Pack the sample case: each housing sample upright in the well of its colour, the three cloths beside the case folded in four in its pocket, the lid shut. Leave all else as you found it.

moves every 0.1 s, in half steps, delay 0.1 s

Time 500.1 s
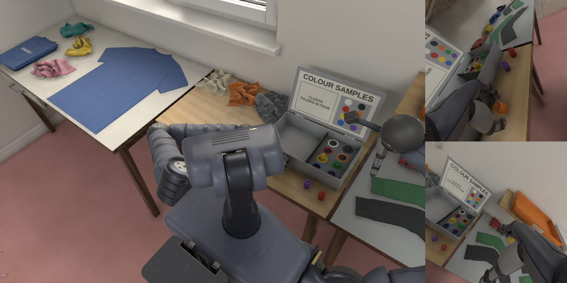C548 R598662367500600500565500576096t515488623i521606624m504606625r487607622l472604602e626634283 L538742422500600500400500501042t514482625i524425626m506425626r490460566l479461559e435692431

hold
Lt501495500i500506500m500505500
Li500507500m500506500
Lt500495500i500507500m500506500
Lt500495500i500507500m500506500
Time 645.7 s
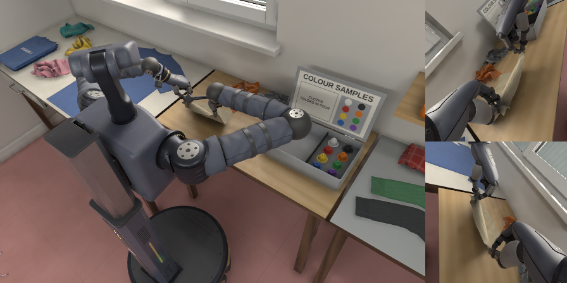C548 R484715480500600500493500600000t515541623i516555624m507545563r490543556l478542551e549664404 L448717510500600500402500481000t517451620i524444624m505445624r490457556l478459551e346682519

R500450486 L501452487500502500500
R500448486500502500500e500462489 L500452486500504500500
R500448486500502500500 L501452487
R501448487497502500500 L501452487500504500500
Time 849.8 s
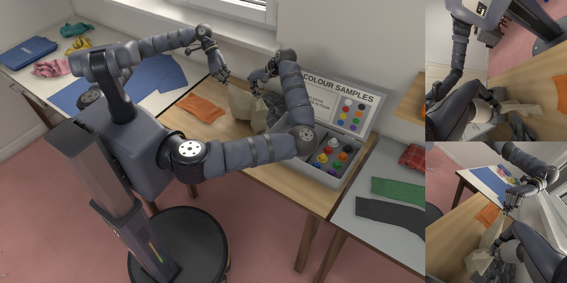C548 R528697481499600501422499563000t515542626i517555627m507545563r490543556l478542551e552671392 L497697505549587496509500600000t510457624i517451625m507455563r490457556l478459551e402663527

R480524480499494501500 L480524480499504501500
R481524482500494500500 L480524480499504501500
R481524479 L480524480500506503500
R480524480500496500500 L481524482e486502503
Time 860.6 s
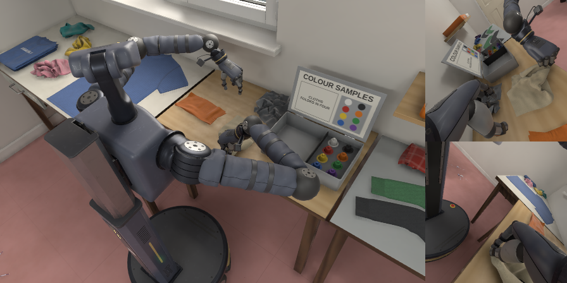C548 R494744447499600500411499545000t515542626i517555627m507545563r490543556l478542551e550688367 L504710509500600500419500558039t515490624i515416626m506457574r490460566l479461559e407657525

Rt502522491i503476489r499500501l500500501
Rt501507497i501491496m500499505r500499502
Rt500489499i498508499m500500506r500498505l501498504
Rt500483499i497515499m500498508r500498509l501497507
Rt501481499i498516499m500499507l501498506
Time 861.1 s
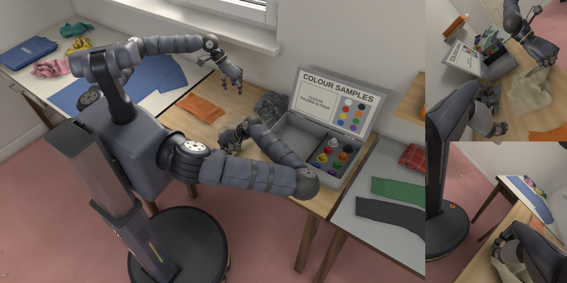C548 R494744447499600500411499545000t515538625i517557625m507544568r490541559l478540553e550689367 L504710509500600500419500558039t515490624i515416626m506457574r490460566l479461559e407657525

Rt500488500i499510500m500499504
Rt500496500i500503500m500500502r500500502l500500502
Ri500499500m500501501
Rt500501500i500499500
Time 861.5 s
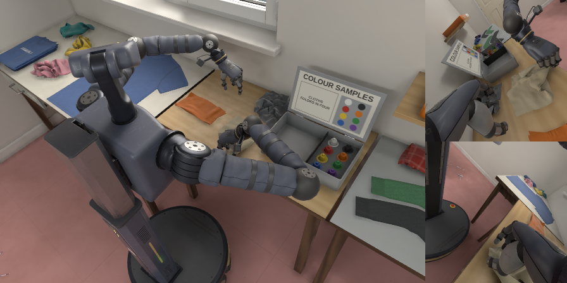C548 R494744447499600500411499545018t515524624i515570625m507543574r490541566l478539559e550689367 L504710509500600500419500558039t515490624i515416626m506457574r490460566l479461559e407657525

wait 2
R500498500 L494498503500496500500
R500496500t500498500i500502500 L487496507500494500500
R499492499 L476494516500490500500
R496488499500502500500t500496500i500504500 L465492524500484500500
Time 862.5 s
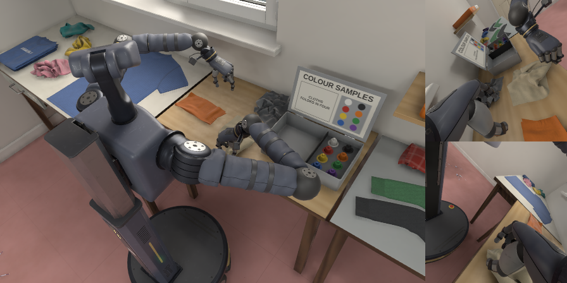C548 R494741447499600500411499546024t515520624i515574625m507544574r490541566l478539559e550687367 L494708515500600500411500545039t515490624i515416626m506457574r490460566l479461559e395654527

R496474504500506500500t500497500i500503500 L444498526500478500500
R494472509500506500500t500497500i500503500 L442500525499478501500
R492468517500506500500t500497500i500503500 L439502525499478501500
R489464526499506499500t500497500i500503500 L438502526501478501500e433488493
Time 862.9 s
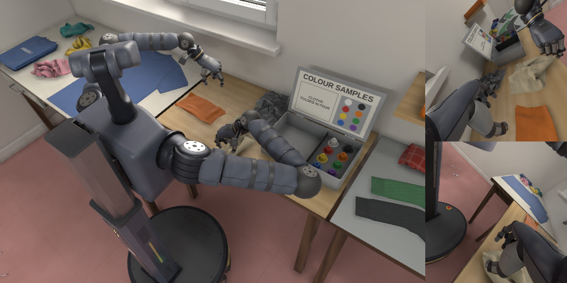C548 R493735448499600501413499550030t515516624i515578625m507544574r490541566l478539559e551685368 L480708521500600500404500527039t515490624i515416626m506457574r490460566l479461559e377652528

R485464530499506499500t501497500i500503500 L437502522501480501500
R483464534499506499500t501496500i500503500 L437502519500480500500
R482466538500506500500t500496500i500503500 L439502519500480500500
R482470541501506499500i500503500 L442504516500480500500t500501500i500499500
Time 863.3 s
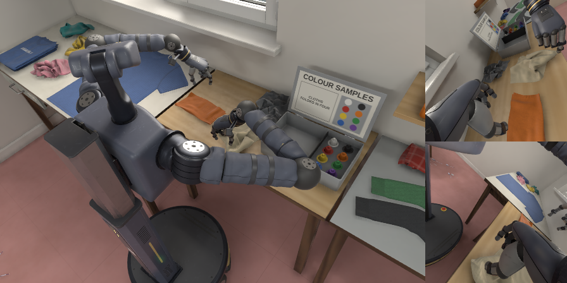C548 R489727455500600500416500554036t515512624i515581625m507544574r490541566l478539559e551684378 L467708526501600500401501512039t515490624i515416626m506457574r490460566l479461559e362651526

R482478541500506500500t500497500i500503500 L446504512499480501500
R482484541500506500500t500497500i500504500 L449504509499480501500t500502500i500498500
R481486545500506500500t500496500e496492552 L451506507500484500500
R478488548t500496500i500504500 L451508507500486500500t500503500i500497500
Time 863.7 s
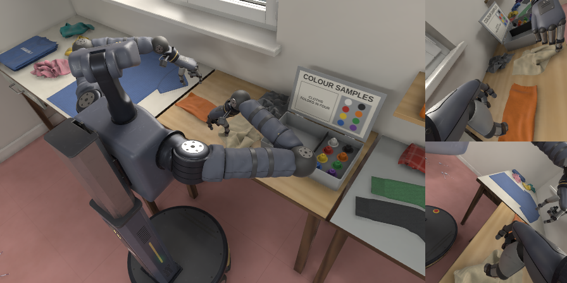C548 R486723464500600500418500557041t515508624i515586625m507544574r490541566l478539559e551684389 L455709528500600500400500497041t515491624i515415626m506457574r490460566l479461559e351653522

R476490553500504500500i500503500 L452508506501486501500i500498500
R476492555500506500500t500496500i500504500 L453510505501484501500t500503500i500498500
R478490560 L455510503500484500500e457506478
R476490561501504499500t500496500i500504500 L456512502499486501500t500502500i500498500
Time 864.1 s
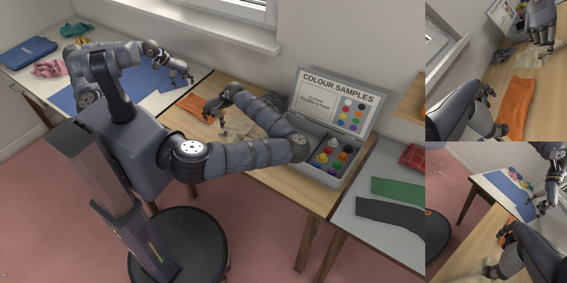C548 R481721474500600499420500560047t515505625i515589625m507544574r490541566l478539559e549683399 L447711529500600501401500488044t515494624i515413626m506457574r490460566l479461559e343655519

R475492562501504499500t500497500 L458512503499486501500
R475494562500504500500t500496500i500504500 L459514502500486500500t500502500i500497500
R477494564500504500500 L462514502500486500500t500502500
R477496564501506499500t500496500i500504500 L463514500500486500500t500503500i500498500
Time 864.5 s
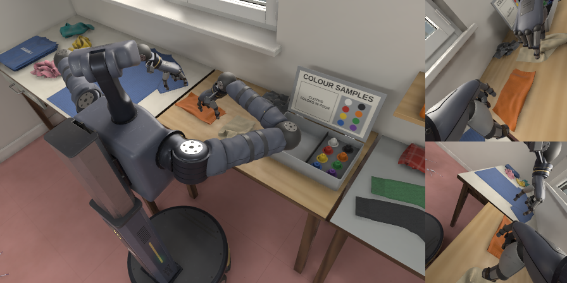C548 R476719487500600499422501562053t515501625i515593626m507544574r490541566l478539559e544683412 L437713530500600500403500477047t515496624i515411626m506457574r490460566l479461559e335658514

R476498561503506500500 L466512500500486500500
R479500558501504501500t500496500i500504500 L469512500500486500500t500502500i500498500
R481502557 L473512499499490501500
R481506557501502499500t500496500i500504500 L475512500499492501500t500501500
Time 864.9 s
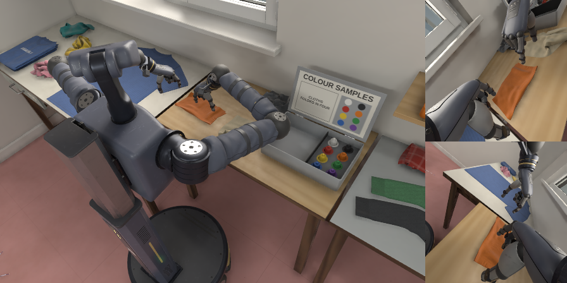C548 R471719500500600499424500565060t515496625i515598625m507544574r490541566l478539559e537683424 L430716530501600500406501467051t515498624i515409626m506457574r490460566l479461559e328661509

R481512557501504499500 L476512499500494500500t500501500
R481516557t500496499i500503499e465498541 L476512499501494501500t500501500i500499500
R481522557 L479514499500494500500t500501500
R482524555501502501500t500496499i500505499 L480514500500496500500t500501500i500499500
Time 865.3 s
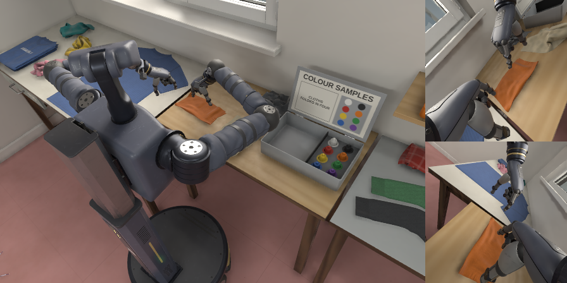C548 R467721513500600499425501566065t515492624i515601625m507544574r490541566l478539559e530683433 L425719530500600500407500462052t515499624i515407626m506457574r490460566l479461559e324664505

R485524550 L484512499500496500500t500501500
R488522541501502499500 L487510499500496500500
R490516530501502499500 L491506497
R494510517 L496504499500498500500
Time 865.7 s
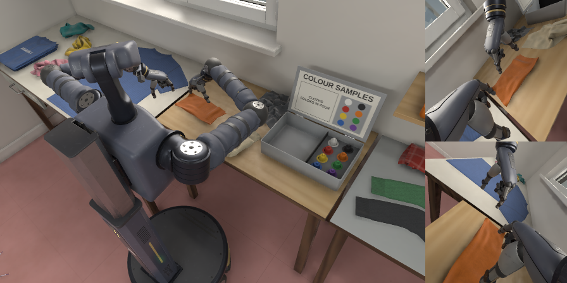C548 R463727524500600499426501567071t515488623i515605624m507544574r490541566l478539559e520684441 L421722530500600500409500459054t515500624i515406626m506457574r490460566l479461559e321666502

R499504507
L500500500
hold
hold
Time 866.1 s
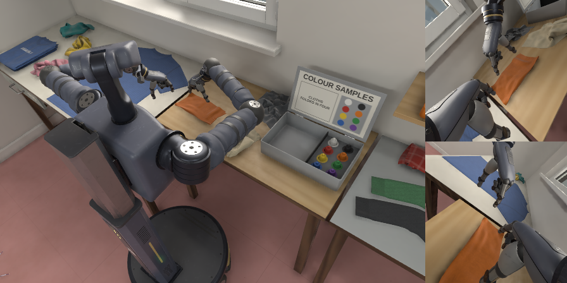C548 R463728526500600500426500567071t515488623i515605624m507544574r490541566l478539559e519685442 L421722530500600500409500458054t515500624i515406626m506457574r490460566l479461559e321666502

hold
R500500500
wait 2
Ri501501500m499500502
Ri503501500m499502516
Ri506500501m498515537
Ri507500501m499547547
Rm501558534
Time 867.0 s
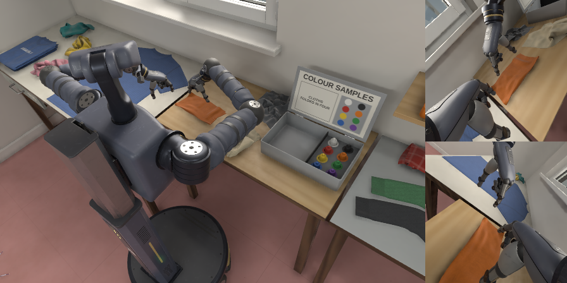C548 R463728526500600500426500567073t515488623i518606624m505545591r490541566l478539559e519685442 L421722530500600500409500458054t515500624i515406626m506457574r490460566l479461559e321666502

Ri503500500m502543514
Rm502524501
hold
Rt500501501i501501500m500504500
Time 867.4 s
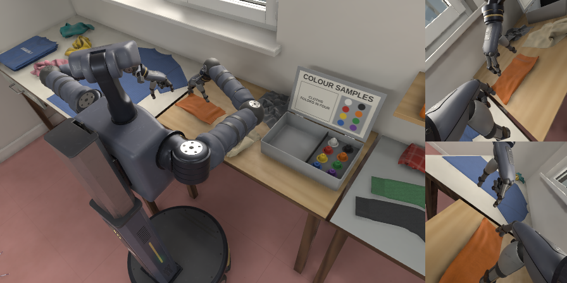C548 R463728526500600500426500567096t515488623i523604625m506604626r490541566l478539559e519685442 L421722530500600500409500458054t515500624i515406626m506457574r490460566l479461559e321666502

R500500500
R500504500t500502501i500499501m500499500
R500508503500502500500t500505502m500499500
R500514503499502501500t500510503i500495501m500496500r500500499l501500499
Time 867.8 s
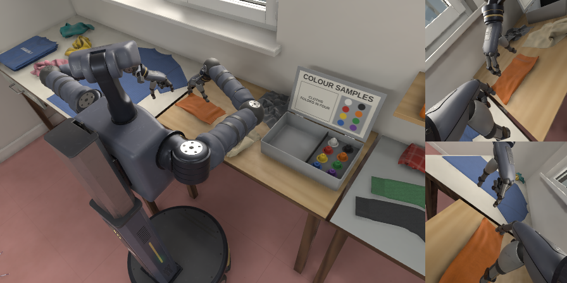C548 R463728526500600500426500567096t515489623i524604625m506606626r490541566l478539559e519685442 L421722530500600500409500458054t515500624i515406626m506457574r490460566l479461559e321666502

R499518504t500506501i500497500m500496500r500499500l501500500
R499522504t500504500i500497500m500494500
R499522504501502501500t500505499i500495499m500489500l500500501
R499524504t500502499i500497498m500489500
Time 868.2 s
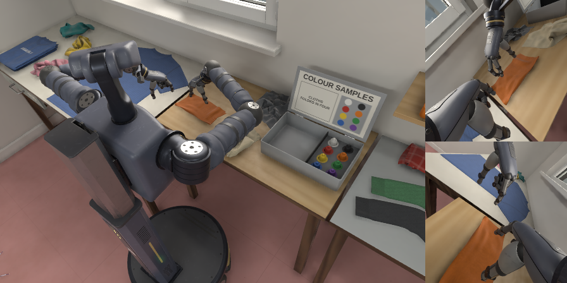C548 R463732527500600499427501568086t515498625i523595627m506601626r490540566l479539559e518687442 L421722530500600500409500458054t515500624i515406626m506457574r490460566l479461559e321666502

R500524503t500507500m500490500
R500524503499500501500t500505500i500495499m500495500
R499522504t500504500i500497500m500495500
R499522504t500504500i500494500m500495500
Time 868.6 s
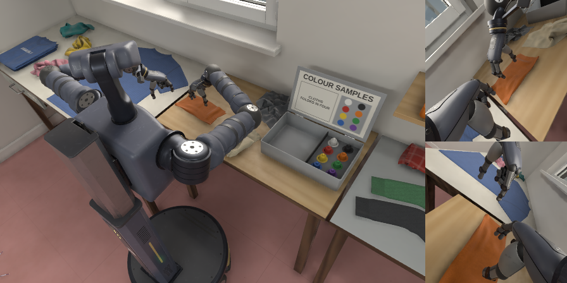C548 R463737528499600499427500569071t515504625i523591626m506589626r490540566l479539560e516690442 L421722530500600500409500458054t515500624i515406626m506457574r490460566l479461559e321666502

R500522503m500495500
R499520501t500503500i500496500m500495500
R499514501t500503500i500496500m500496500
R500508500i500496500
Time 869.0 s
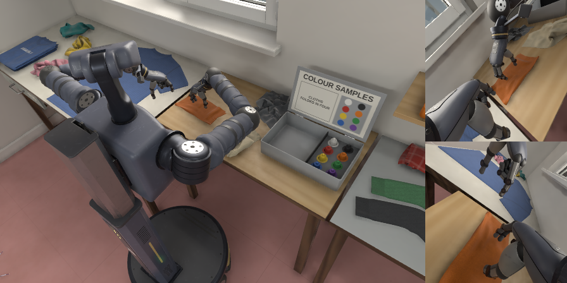C548 R462742528498600499427500569061t515508625i523585626m506582626r490540566l479539560e515692442 L421722530500600500409500458054t515500624i515406626m506457574r490460566l479461559e321666502

R500510500t500503500i500496500
R500514500t500503500e500498500
R500516500t500504500e499502499
R500514500i500498500m500497500l500500499e497504500
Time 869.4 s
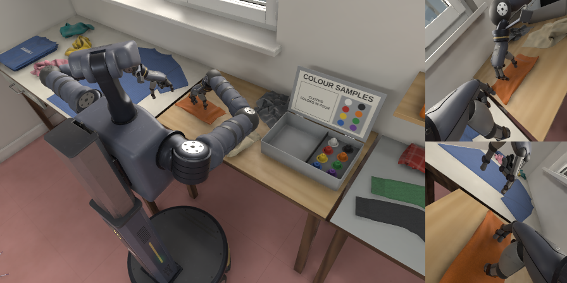C548 R462744528498600499427500569055t515510625i523581626m506581626r490540566l479539560e514693442 L421722530500600500409500458054t515500624i515406626m506457574r490460566l479461559e321666502

R499514499t500500499i501500500m500499500l501500500
R501508499t500501500l501500500
R503504500i500501500m500501500
R501504499m500501500
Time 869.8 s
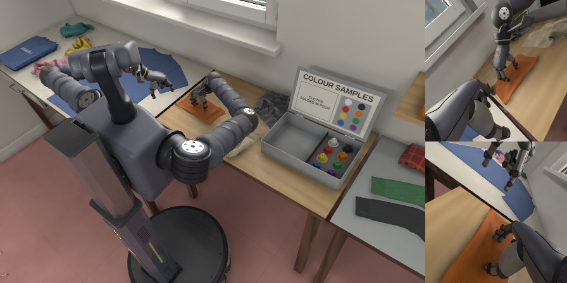C548 R462746528498600499427500569052t515513624i524580626m506579625r490540566l479539560e514694442 L421722530500600500409500458054t515500624i515406626m506457574r490460566l479461559e321666502

R500504500m500501500
Rt500501500i500499500m500499500
Rt500508499i500496499m500496499r500501499l500500499
Rt501515498i500493499m500493499r500500497l500500497
Rt501517497i499492499m500492498
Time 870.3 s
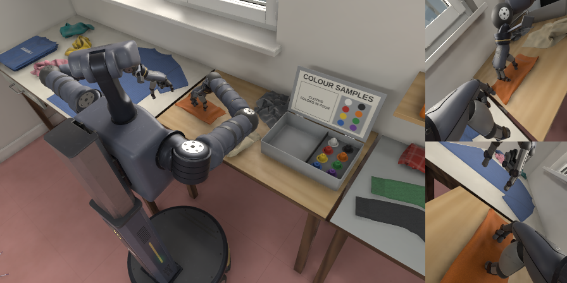C548 R462747528498600499427500569047t515516624i524578625m506578625r490540566l479539559e514694442 L421722530500600500409500458054t515500624i515406626m506457574r490460566l479461559e321666502

Rt501513498i500493500m500493499r500500497l501500497
Rt500505500i500495500r500500497l501501497
Rt499500501l500500498
Rt499496501i500500501m500501501r500500501l500500501
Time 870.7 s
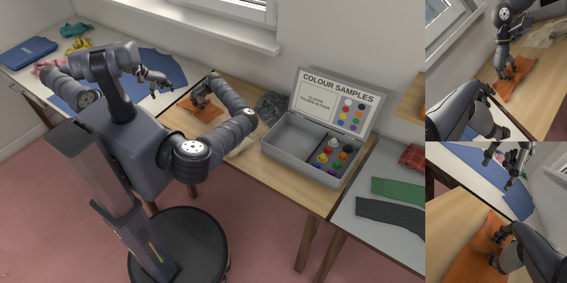C548 R462747528498600499427499569025t516530623i523570625m506570623r490540561l479540555e514694442 L421722530500600500409500458054t515500624i515406626m506457574r490460566l479461559e321666502

Rt499491501i500503500m500504501r500501503
Rt499489501i500505500m500505501
Rt499491501m500504501r500501503l500500502
Rt500492501i501504501m500503501r500500502
